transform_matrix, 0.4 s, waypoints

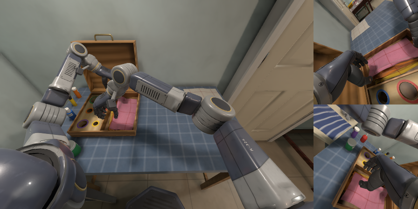R 362 311 131, 1 0 -100, -23 97 0, 42, tips 15 18 124, 21 75 126, 4 76 125, -13 76 122, -28 78 109. L 546 384 129, 0 0 -100, -34 94 0, 43, tips 15 -18 124, 21 -76 125, 4 -76 125, -13 -76 122, -28 -78 109. Base. Head 14 46. Camera 112 24 533, 67 17 -72, 25 -97 0
right matrix: -0.973 -0.231 0.006 0.362 -0.231 0.973 0.001 0.311 -0.006 0.000 -1.000 0.131; gripper: 0.042; thumb: 0.015 0.018 0.124; index: 0.021 0.075 0.126; middle: 0.004 0.076 0.125; ring: -0.013 0.076 0.122; little: -0.028 0.078 0.109
left matrix: -0.939 -0.343 0.000 0.546 -0.343 0.939 -0.004 0.384 0.001 -0.004 -1.000 0.129; gripper: 0.043; thumb: 0.015 -0.018 0.124; index: 0.021 -0.076 0.125; middle: 0.004 -0.076 0.125; ring: -0.013 -0.076 0.122; little: -0.028 -0.078 0.109
base: 0.000 0.000 0.000
head: 0.248 0.800

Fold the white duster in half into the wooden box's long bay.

right matrix: -0.973 -0.230 0.004 0.380 -0.230 0.973 0.002 0.231 -0.005 0.001 -1.000 0.134; gripper: 0.047; thumb: 0.015 0.015 0.124; index: 0.021 0.077 0.126; middle: 0.004 0.078 0.126; ring: -0.013 0.080 0.122; little: -0.028 0.081 0.109
left matrix: -0.942 -0.335 0.000 0.547 -0.335 0.942 -0.003 0.331 0.001 -0.003 -1.000 0.139; gripper: 0.053; thumb: 0.015 -0.012 0.124; index: 0.021 -0.081 0.125; middle: 0.004 -0.081 0.125; ring: -0.013 -0.083 0.122; little: -0.027 -0.084 0.109
